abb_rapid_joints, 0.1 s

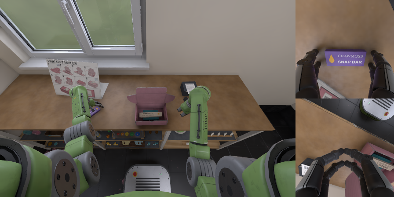R joints 7 -31 68 78 49 -131 -75, 465 -237 943, 20 0 -98, -43 90 -9, 0, tips 19 -8 146, 18 4 146, -18 5 146, -18 -8 146. L joints 26 13 42 31 29 -99 -41, 543 433 814, 5 5 -100, -70 71 0, 126, tips 19 74 147, 18 -75 147, -18 -74 147, -18 74 147. Torso joints 762. Base. Head 0 54. Camera 106 1 1599, 58 0 -81, 0 -100 0
T_ROB_R: MoveAbsJ [6.7,-30.9,68.4,77.8,48.7,-130.6,-74.9], vmax, fine, tool0;
T_ROB_R: g_MoveTo 0.0;
T_ROB_R: Set_thumb [18.6,-8.4,145.8];
T_ROB_R: Set_index [18.4,4.5,145.9];
T_ROB_R: Set_middle [-18.4,5.2,145.9];
T_ROB_R: Set_ring [-18.4,-7.8,145.5];
T_ROB_L: MoveAbsJ [26.4,13.1,42.4,31.3,29.2,-99.4,-41.0], vmax, fine, tool0;
T_ROB_L: g_MoveTo 126.1;
T_ROB_L: Set_thumb [18.5,73.9,146.8];
T_ROB_L: Set_index [18.4,-74.6,146.5];
T_ROB_L: Set_middle [-18.4,-74.0,146.8];
T_ROB_L: Set_ring [-18.4,74.3,146.9];
Set_torso [762.3];
Set_base [0.0,0.0,0.0];
Set_head [0.0,54.4];

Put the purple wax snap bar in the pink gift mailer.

T_ROB_R: MoveAbsJ [6.7,-30.9,68.4,77.7,48.6,-130.7,-74.9], vmax, fine, tool0;
T_ROB_R: g_MoveTo 0.2;
T_ROB_R: Set_thumb [18.6,-5.5,145.4];
T_ROB_R: Set_index [18.4,1.2,144.8];
T_ROB_R: Set_middle [-18.4,2.0,144.6];
T_ROB_R: Set_ring [-18.4,-4.0,144.7];
T_ROB_L: MoveAbsJ [26.4,12.9,42.4,31.4,29.1,-99.1,-41.1], vmax, fine, tool0;
T_ROB_L: g_MoveTo 125.8;
T_ROB_L: Set_thumb [18.5,70.8,146.8];
T_ROB_L: Set_index [18.4,-70.8,146.4];
T_ROB_L: Set_middle [-18.4,-71.0,146.8];
T_ROB_L: Set_ring [-18.4,71.2,146.9];
Set_base [0.1,0.1,0.0];
